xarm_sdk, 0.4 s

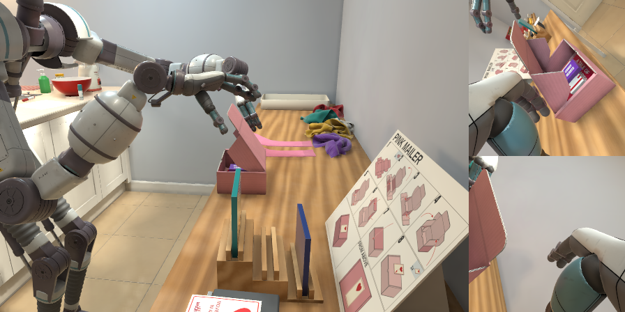R 790 -138 282, 75 -3 -67, 48 72 51, 119, tips 22 -14 152, 30 130 153, 6 130 155. L 795 257 153, 43 0 -90, -13 99 -6, 71, tips 21 -12 153, 30 -103 155, 5 -104 154. Base. Camera 934 -1098 476, -15 94 -32, 99 16 -1
right.set_servo_cartesian([790.1, -138.1, 282.5, 142.7, 33.2, 123.4])
right.set_gripper_position(850)
right.move_thumb(21.8, -13.9, 151.8)
right.move_index(30.1, 130.1, 153.4)
right.move_middle(5.5, 130.4, 154.7)
left.set_servo_cartesian([795.4, 257.3, 153.4, -176.1, 25.4, -170.6])
left.set_gripper_position(508)
left.move_thumb(21.2, -12.0, 153.2)
left.move_index(29.7, -103.4, 154.6)
left.move_middle(5.4, -103.6, 154.2)
base.move(0.0, 0.0, 0.0)

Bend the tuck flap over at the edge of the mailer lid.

right.set_servo_cartesian([823.6, -122.2, 326.1, 149.4, 19.4, 117.2])
right.move_thumb(21.9, -14.2, 152.2)
right.move_index(30.1, 130.2, 153.7)
right.move_middle(6.3, 129.9, 154.6)
left.set_servo_cartesian([843.4, 236.2, 149.0, -179.4, 8.6, -171.0])
left.set_gripper_position(509)
left.move_thumb(21.2, -12.3, 153.2)
left.move_index(29.7, -103.6, 154.6)
left.move_middle(5.4, -103.8, 154.2)
base.move(-0.2, 0.0, 0.0)
